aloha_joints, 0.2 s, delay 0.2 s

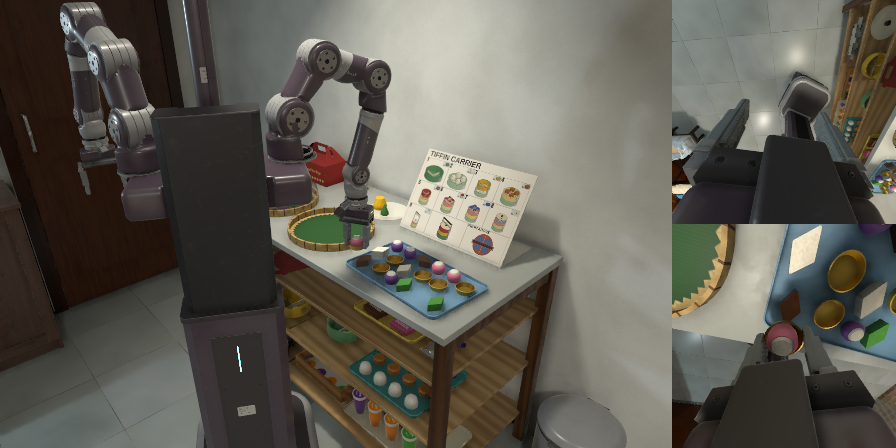R joints 74 34 64 100 2 -17 -41, 112 -374 89, -1 0 -100, -57 -82 0, 51. L joints 35 18 30 114 0 19 -19, 313 364 270, 0 0 -100, 27 -96 0, 94. Torso joints 881. Base. Camera -1199 -86 790, 89 -15 -43, -18 -98 -3
[0.607, 0.309, 0.515, 1.989, -0.001, 0.333, -0.335, 1.00, 1.286, 0.592, 1.109, 1.748, 0.033, -0.302, -0.709, 0.54, 0.881, 0.000, 0.000, 0.000]

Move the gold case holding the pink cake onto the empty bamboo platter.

[0.608, 0.310, 0.515, 1.988, 0.002, 0.334, -0.339, 1.00, 0.741, 0.593, 1.109, 1.747, 0.007, -0.301, -0.037, 0.52, 0.881, 0.000, 0.000, 0.000]
